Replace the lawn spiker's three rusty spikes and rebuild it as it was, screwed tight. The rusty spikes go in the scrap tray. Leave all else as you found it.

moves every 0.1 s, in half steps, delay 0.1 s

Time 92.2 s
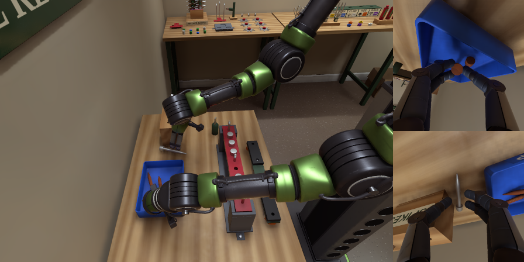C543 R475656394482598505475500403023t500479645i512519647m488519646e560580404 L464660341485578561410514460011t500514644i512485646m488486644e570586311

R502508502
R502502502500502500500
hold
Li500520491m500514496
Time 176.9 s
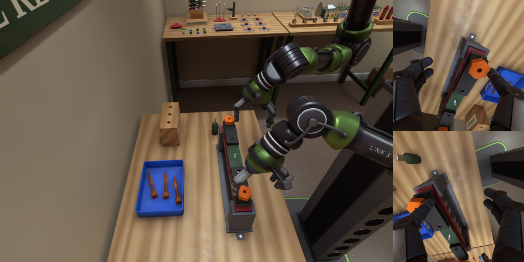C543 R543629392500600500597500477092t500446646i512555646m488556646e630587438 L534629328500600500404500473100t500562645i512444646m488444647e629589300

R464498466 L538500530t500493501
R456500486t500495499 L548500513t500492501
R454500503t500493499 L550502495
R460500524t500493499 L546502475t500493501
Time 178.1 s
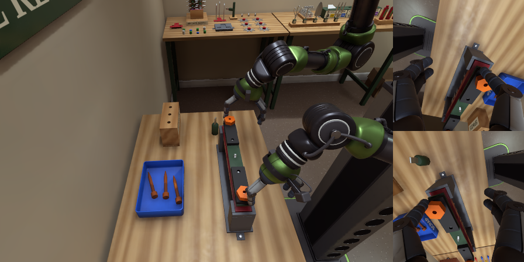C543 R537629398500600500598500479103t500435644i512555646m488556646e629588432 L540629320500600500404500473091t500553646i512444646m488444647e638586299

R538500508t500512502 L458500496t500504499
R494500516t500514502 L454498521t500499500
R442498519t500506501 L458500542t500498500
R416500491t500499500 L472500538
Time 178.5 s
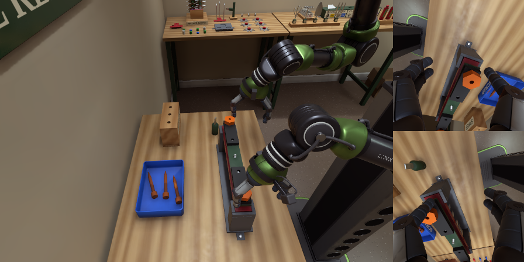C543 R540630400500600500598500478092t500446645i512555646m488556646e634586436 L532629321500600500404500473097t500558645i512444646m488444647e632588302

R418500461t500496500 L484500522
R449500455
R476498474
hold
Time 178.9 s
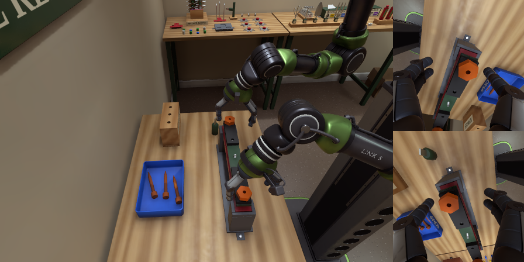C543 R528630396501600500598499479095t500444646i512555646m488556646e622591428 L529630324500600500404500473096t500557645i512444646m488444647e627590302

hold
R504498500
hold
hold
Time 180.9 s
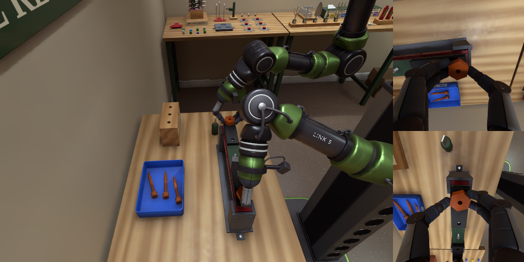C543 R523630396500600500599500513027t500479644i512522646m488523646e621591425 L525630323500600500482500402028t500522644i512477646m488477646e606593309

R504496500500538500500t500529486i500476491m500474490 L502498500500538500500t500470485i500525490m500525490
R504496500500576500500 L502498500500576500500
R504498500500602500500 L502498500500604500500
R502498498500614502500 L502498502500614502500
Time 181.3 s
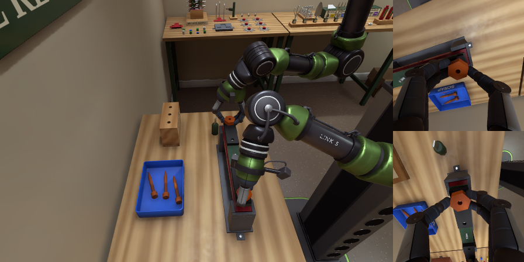C543 R523630396501600500599499487026t500479644i512521645m488523646e619591426 L525630323501600500456501410028t500522644i512477646m488477646e609592308

R502496498500618502500 L502498500500616502500
R502496498502618502500 L502498500500616502500
R502498498502618502500 L502498502500616502500
R500496498502612500500 L502498502500610502500
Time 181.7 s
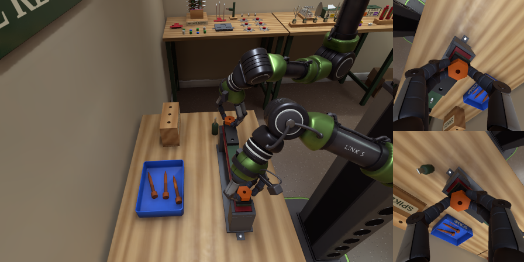C543 R523630396500600500568500427026t500479644i512521645m488523646e611592423 L525630323501600500409501459027t500522644i512478646m488478646e619591305

R500496498500580500500 L500498504502578504500i500521492m500524491
R498496498500544500500
L502496506
hold
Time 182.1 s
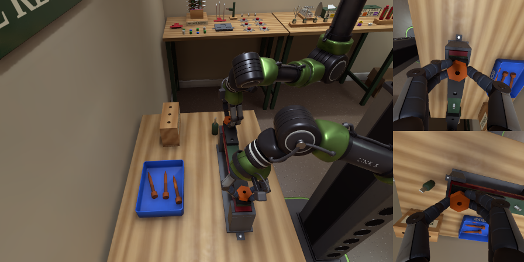C543 R523630396500600500533500406025t500479644i512519645m488523646e604593419 L524630323500600500400500498025t500521644i512481645m488478646e625590305

hold
Rt500522490i500485494m500480493 L504498506500504500500t500478491i500515495m500519494
R498496498500506502500t500508497i500495498m500493498 Lt500492498i500505499m500507499
Rt500499500i500501500m500501500 Lt500501500i500499500m500499500
R498496498500502502500t500498500i500502500m500502500 L504498506502502500500t500502500i500498500m500498500
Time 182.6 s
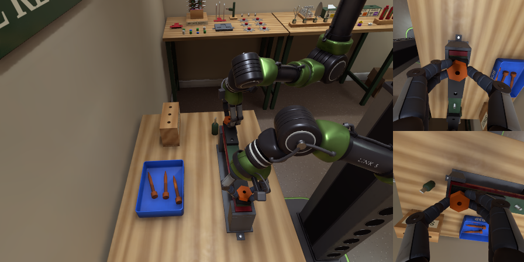C543 R524630396500600500532500405026t500478644i512520645m488523646e603593419 L524630323500600499400500500026t500522644i512480645m488477646e625590305

R498484498500496502500t500498500i500503500m500503500 L502498504504498498500t500502500i500497500m500497500
R496470502498492502500t500497500i500504500m500504500 L502500502508496498500t500503500i500497500m500496500
R492458518498490500500t500490500i500512500m500508500 L502500502510494498500t500508500i500491500m500494500
R486454538500488498500t500490501i500512500 L504500500510494500500i500490500m500494500
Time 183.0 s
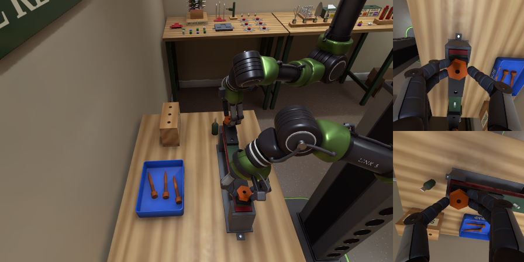C543 R523628396499600500532501405032t500475644i512523646m488526646e603593419 L524630323500600501400500500032t500525644i512477646m488475646e625590306

R477466564500478498500t500493501m500505500 L504500500510494500500t500505501i500490501
R471482584502468500500i500503500 L504500498510494500500i500497501
R467496594502460500500i500500501 L504500500510494498500t500501501
R467504594502458502500 L502498500510494498500
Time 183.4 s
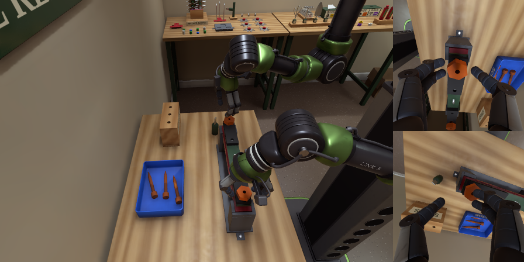C543 R519622405500600500544499410051t500465645i512535646m488533646e603593419 L524630323500600508400500496048t500533645i512466646m488469646e626590306

R471518582500456502500 L502498500510494500500i500501500
R477536566500456502500i500499500 L502498498510494500500
R486558544500456502500 L502500498510494500500
R494578526502458502500 L502500498510494500500
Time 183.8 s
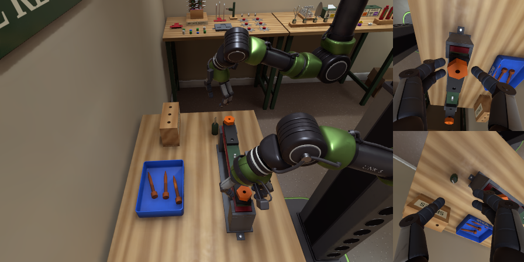C543 R513624420500600499566499425051t500465645i512535647m488533646e607593420 L524630323500599514400501493048t500533646i512468647m488468646e626590307

R500586510500460502500 L502500498510496500500
R502584502500464502500 L502498498510496500500
R502568500500470502500 L502498498510494500500
R502550500500480502500 L502498498510494500500
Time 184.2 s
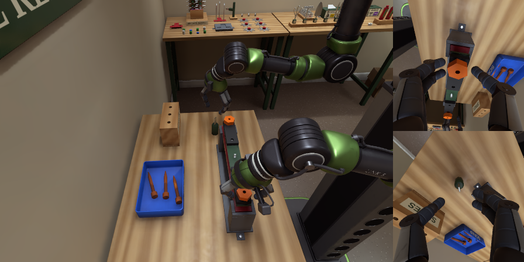C543 R512638423500600500582500443051t500465645i512534647m488533646e612592421 L524630323500598520401502490048t500533646i512468647m488468646e627590308

R502528500500488500500
hold
hold
hold
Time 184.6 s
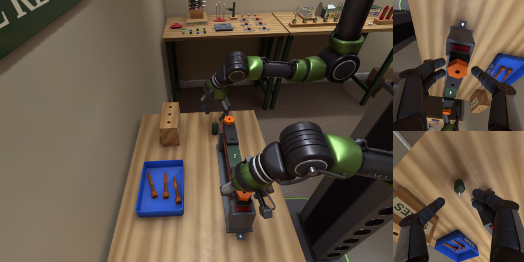C543 R512645423500600500587500451051t500465645i512534647m488533646e614592421 L524630323499597524401502487048t500533646i512468647m488468646e627590309

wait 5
R504498500
hold
hold
hold
R504514500t500504501i500496500m500497501
R504530502t500508499i500494499m500495500
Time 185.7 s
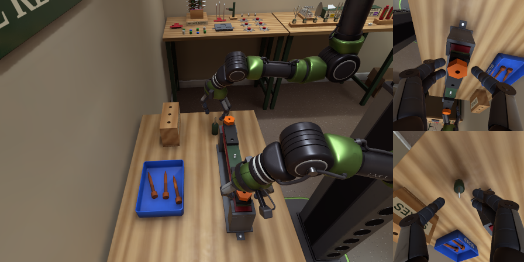C543 R512645423500600500587500452051t500465645i512534647m488533646e614592421 L524630323499597524401502487048t500533646i512468647m488468646e627590309

R504546502t500502500i500497500m500498500
R504552502t500509498i500492499m500492499
R504554500t500499500i500500501m500500501
R504552500500500502500i500501500m500501500
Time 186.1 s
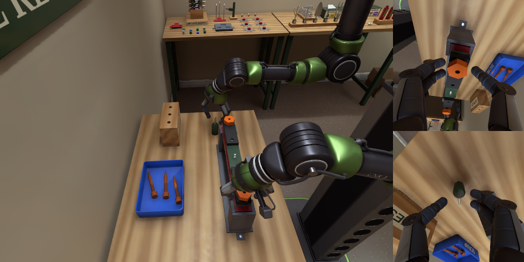C543 R513652423500600500587500452041t500471645i512529646m488529646e614592421 L524630323499597524401502487048t500533646i512468647m488468646e627590309

R502544500t500496501
R502534500
R502520500
hold
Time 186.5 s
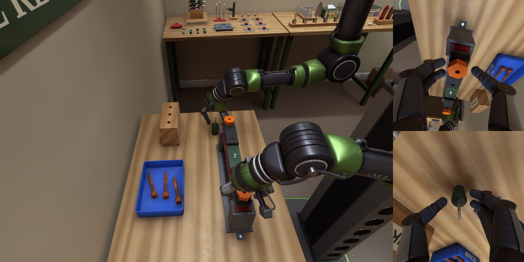C543 R513660424500600500588500452043t500470645i512530646m488530646e614592420 L524630323499597524401502487048t500533646i512468647m488468646e627590309

hold
hold
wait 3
R502500500500502500500t500508500i500492500m500492500 L502500500t500491500i500508500m500508500
Rt500503500i500498500m500498500 L502500500500502500500t500496499i500503499m500502500
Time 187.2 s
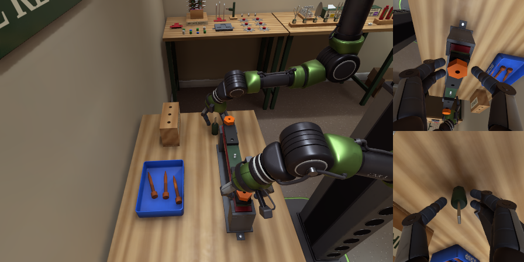C543 R513661424500600500587500452043t500470645i512530646m488530646e614592420 L524630323499597524401502487047t500533646i512468647m488469646e627590309

Rt500513496i500490498m500490498 Lt500486496i500511498m500510498
R502498500500498500500t500505500i500496500m500496500 L502498500500500500500t500495500i500505500m500504500
Ri500496501m500496501 Lm500504501
Rt500498502i500497501m500501501 Lt500498500i500502500m500501500
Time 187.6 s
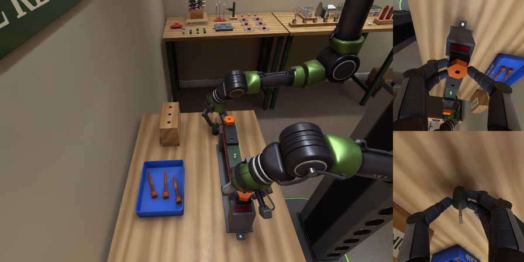C543 R513661423500600500587500451026t500479644i512522646m488522646e614592420 L524630323499597524401503488032t500524645i512474646m488476646e627590309

Rt500499500i500499500m500500501 Lt500485494i500513496m500512496
R500496500t500513496i500491497m500490497 Lt500473487i500522492m500521492
R500476500500496500500t500525489i500482493m500480493 Lt500470485i500524491m500523491
R502450500500490500500t500520492i500485494m500484494 Li500525491m500524491
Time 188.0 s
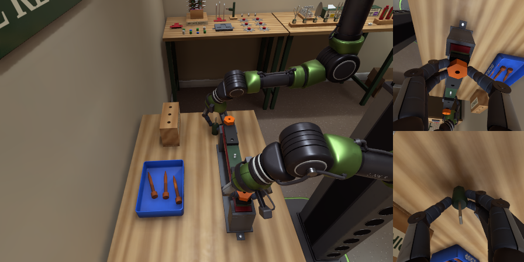C543 R513661423500600500588500452022t500481644i512520646m488521646e614592420 L524630323499597524401503488028t500521644i512476646m488477645e627590309

R504418500500482500500t500516493i500485495
R504392500500474500500t500517493i500484494m500483494 L504498502
R502374502500470500500t500519491i500483493m500482493
R502368502500470500500t500521490i500481492m500480492
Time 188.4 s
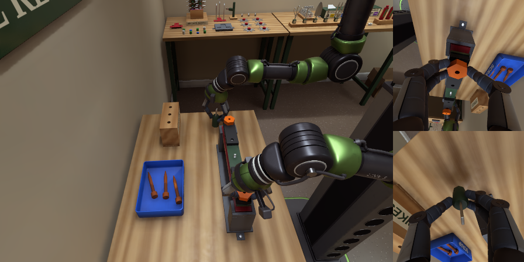C543 R513649423500600500592500460020t500482644i512519646m488520646e615592420 L524630323500597524401503488027t500521643i512477646m488477645e627590309

R502366502500474500500
R502366496500478500500i500481493
R506374478500482500500t500521490
R511388452500482500500
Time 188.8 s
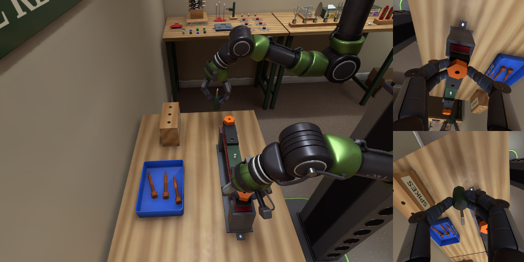C543 R513623423499600500597501477020t500483644i512519646m488520646e614592420 L524630323500597524401503488027t500521643i512477646m488477645e627590309

R517422418500476500500
R521456390500468500500
R523482374498462498500
R525494370498460498500
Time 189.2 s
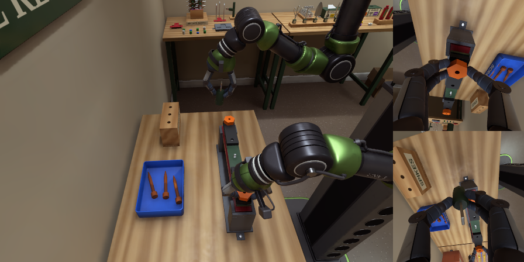C543 R515611408499600501600501492020t500483644i512519646m488520646e610592421 L524630323500597524401503488027t500521643i512477646m488477645e627590309

R525496368498458498500
R525498368498458500500
R526498366498460500500
R525498368498462500500
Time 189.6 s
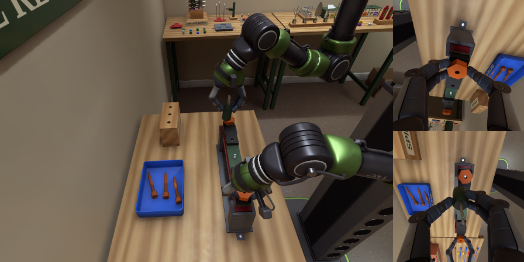C543 R519610388500600501599500514020t500483644i512519646m488520646e607592421 L524630323500597524401503488027t500521643i512477646m488477645e627590309

R523498376498464500500
R521500388498468500500
R517500414498474500500
R513500440498482498500
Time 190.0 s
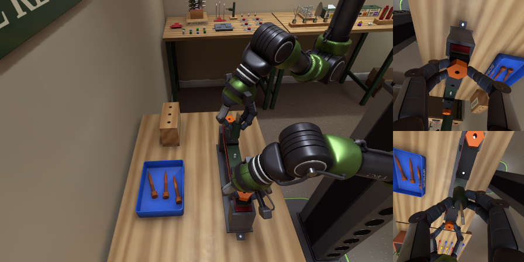C543 R523610364500600500593500538020t500483644i512519646m488520646e602592418 L524630323500597524401503488027t500521643i512477646m488477645e627590309

R508498468
R506498486500496500500
hold
hold
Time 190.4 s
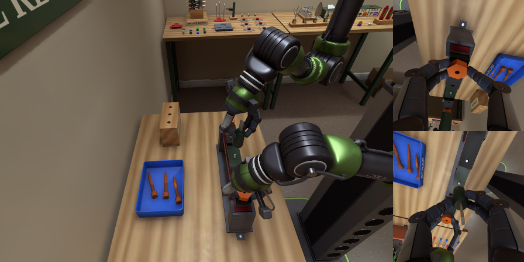C543 R524610358500600500590500543020t500483644i512519646m488520646e599592415 L524630323500597524401503488027t500521643i512477646m488477645e627590309

R502500502498500500500
hold
hold
R502498502
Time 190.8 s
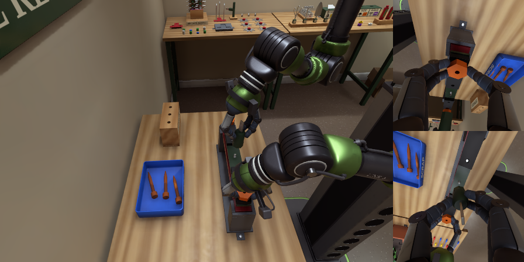C543 R524610358500600500590500543020t500483644i512519646m488520646e599592415 L524630323500597524401503488027t500521643i512477646m488477645e627590309

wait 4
R504498502
Rt500520491
hold
hold
R502518508
R500536512500502500500
R500548512
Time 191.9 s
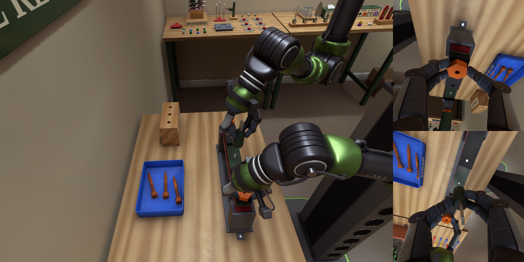C543 R524610358500600500590500543020t500483644i512519646m488520646e600592416 L524630323500597524401503488027t500521643i512477646m488477645e627590309

R502548510500500500500
R502542506
R502536504
R502522502
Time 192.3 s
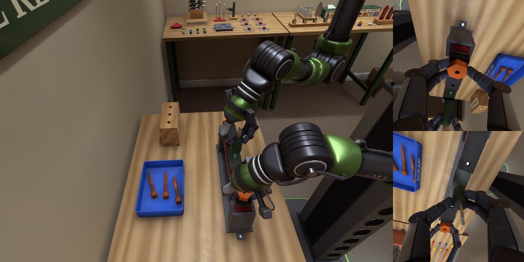C543 R524619360501600500590500543020t500483644i512519646m488520646e603593418 L524630323500597524401503488027t500521643i512477646m488477645e627590309

hold
R502502502
hold
hold
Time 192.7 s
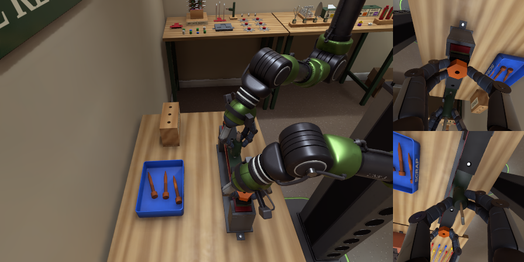C543 R524622360500600500590500543020t500483644i512519646m488520646e604593419 L524630323500597524401503488027t500521643i512477646m488477645e627590309

hold
R502498500
R502500500
R502504500
R502508500
R504508500
R504508502
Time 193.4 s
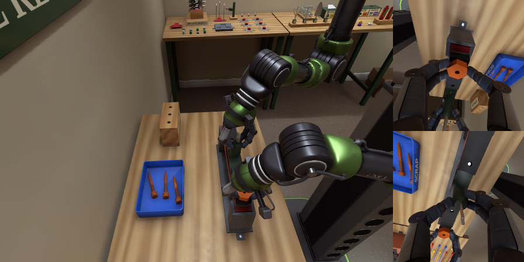C543 R523623360500600500590500543020t500483644i512519646m488520646e604593419 L524630323500597524401503488027t500521643i512477646m488477645e627590309

R502508502
R502508502
Rt500520492m500479492
hold
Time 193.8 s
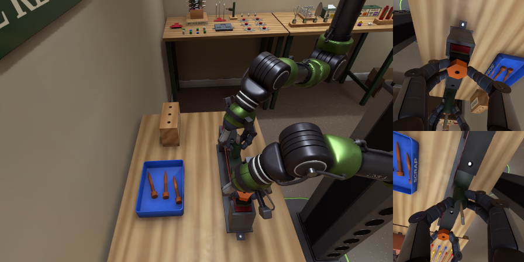C543 R523624360500600500590500543020t500483644i512519646m488520646e604593419 L524630323500597524401503488027t500521643i512477646m488477645e627590309

hold
Rt500520491i500483493m500482492
Rt500519492i500484494m500483493
Rt500518493i500485495m500484494
R504500502
R504500502500520500500
R504500502500556500500i500486495
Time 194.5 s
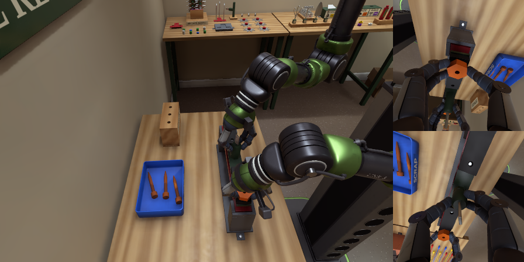C543 R523625360500600500590500543020t500481644i512518646m488519646e604593420 L524630323500597524401503488027t500521643i512477646m488477645e627590309

R504500502500588500500
R504500502500606500500
R504500502500612502500
R504500502502614502500t500517493i500487495m500485494
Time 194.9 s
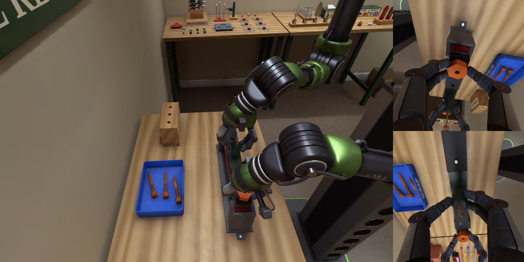C543 R524625360501600499600499494020t500481644i512518646m488519646e602592417 L524630323500597524401503488027t500521643i512477646m488477645e627590309

R504500502502614500500
R506500502502614500500
R504498502500592500500t500518493
R504494502502556500500
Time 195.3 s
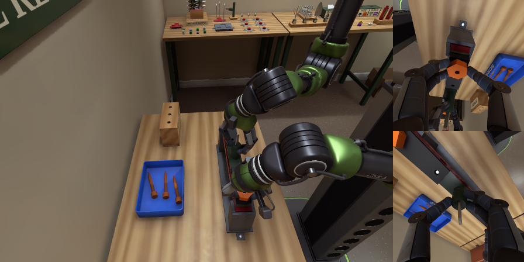C543 R524625360500600500574500433020t500481644i512518646m488519646e595592410 L524630323500597524401503488027t500521643i512477646m488477645e627590309

Rt500519492i500486494m500484494
hold
R504494502500502500500
hold
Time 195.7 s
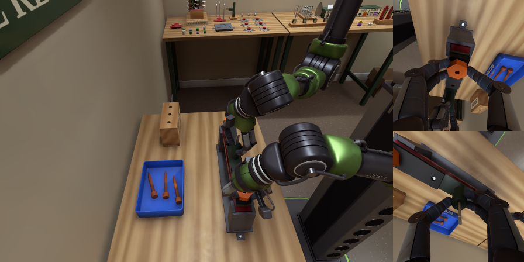C543 R524625360500600500562500421020t500481644i512518646m488519646e592591407 L524630323500597524401503488027t500521643i512477646m488477645e627590309

Lt500472487m500525490
hold
hold
R502498502
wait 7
Rt500514495i500490496m500489496
R504494502500502500500t500504499i500497499m500497499
Rt500499500i500501500m500501500
R504494502500498500500t500498500i500502500m500502500
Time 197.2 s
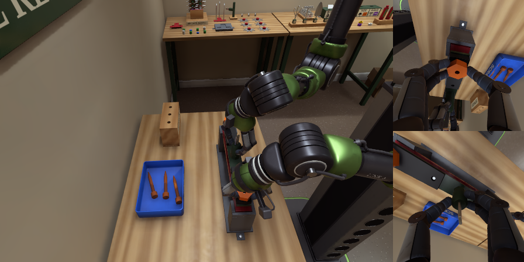C543 R524625360500600500561500421021t500481645i512519646m488520646e592591407 L524630323500597524401503488027t500521643i512477646m488477645e627590309

R514496510500484502500t500497500i500503500m500503500
R526498518500468502500t500496500i500504500m500504500
R536500522500458500500t500487500i500513500m500514500
R538500520500456500500t500479501i500521501m500521500
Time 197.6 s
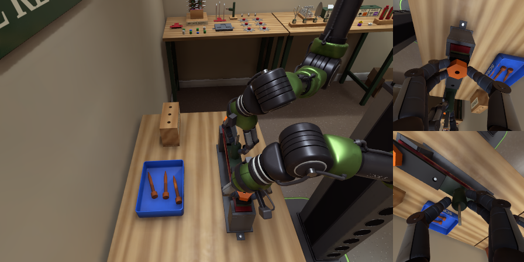C543 R525624361500600500565500424027t500478645i512521646m488523646e594591409 L524630323500597524401503488027t500521643i512477646m488477645e627590309

R534500514500456500500t500474500i500527500m500526500
R532500508500456500500t500477500i500524500m500522500
R528500502498456500500
R526500498500456500500
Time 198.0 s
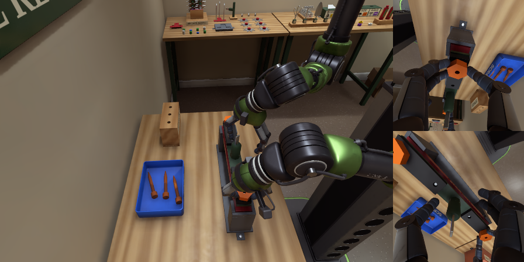C543 R531624364500600501585500447081t500450646i512548647m488549647e601592416 L524630323500597524401503488027t500521644i512477646m488477645e627590309

R526502498500456500500t500497500i500503500
R524500498500458500500
R518500500498470500500
hold
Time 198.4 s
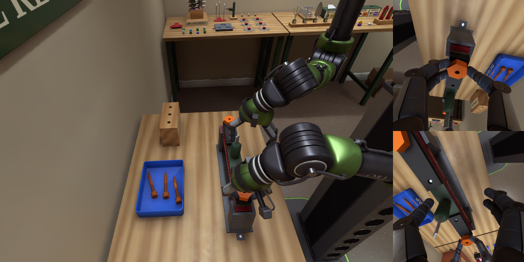C543 R536625363500600501596500471095t500443646i512556647m488555646e606593422 L524630323500597524401503488027t500521644i512477646m488477645e627590309

hold
hold
R502498498
R506500492
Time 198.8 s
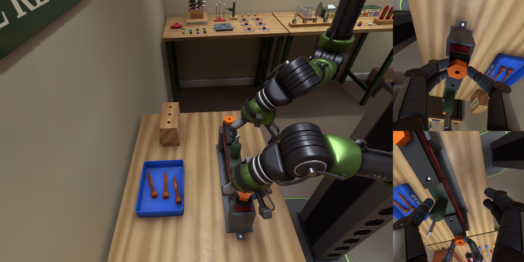C543 R537625363500600500597500478095t500443646i512556647m488555646e607592423 L524630323500597524401503488027t500521644i512477646m488477645e627590309

R520500488
R534500484
R538498478
R532498468500500500500
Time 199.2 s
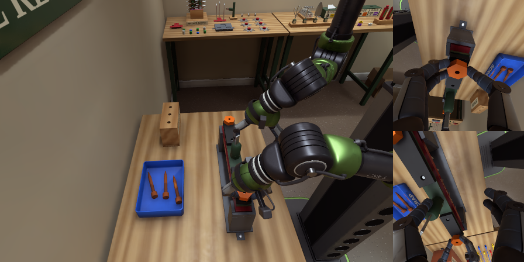C543 R540625361500600500597500477098t500440645i512556647m488555646e607592423 L524630323500597524401503488027t500521643i512477646m488477645e627590309

R520498458t500503500
R507498452t500503500
R489500452
R474500464t500498500
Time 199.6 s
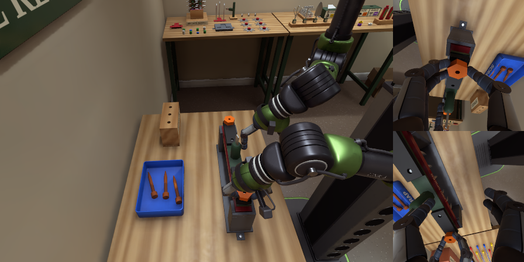C543 R543625355500600500597500476092t500446646i512556647m488555646e605593421 L525630323499597524401502488027t500522644i512477646m488478645e627590309

R466500482t500496500
R462500498t500495500
R464500516t500494500
R468500532t500492499
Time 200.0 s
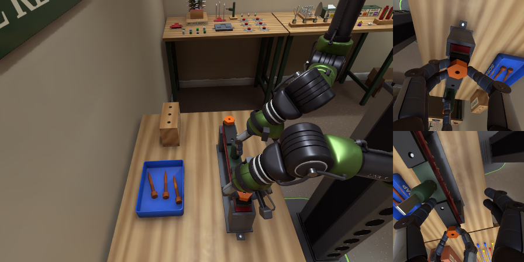C543 R538625351500600500597500478090t500449646i512556647m488555646e602592416 L525630323499597524401503488027t500522644i512477646m488478645e627590309

R479500544t500491499
R497502554t500492498
R515500552t500497499
R530500540t500502500
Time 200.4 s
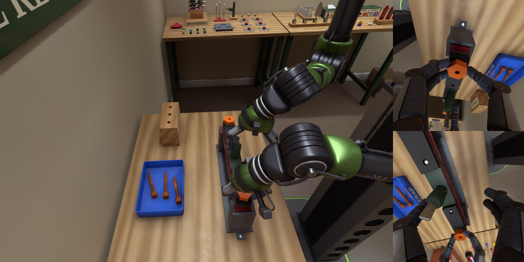C543 R534625357500600500598500478102t500436644i512556647m488555646e603593418 L525630323500597524401503488027t500521644i512477646m488477645e627590309

R538500522t500505501
R540500506t500506501
R538500488t500508501
R534500472t500509502
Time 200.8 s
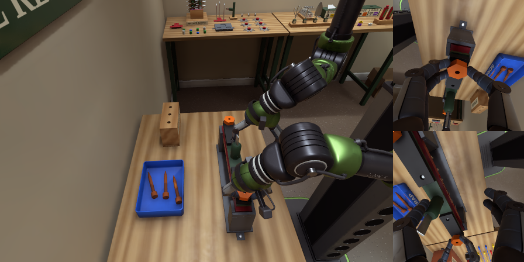C543 R540625361500600500597500477103t500436644i512556647m488555646e607592423 L525630323500597524401503488027t500521644i512477646m488478645e627590309

R522498458t500510502
R507500450t500508502
R489500450
R474500466
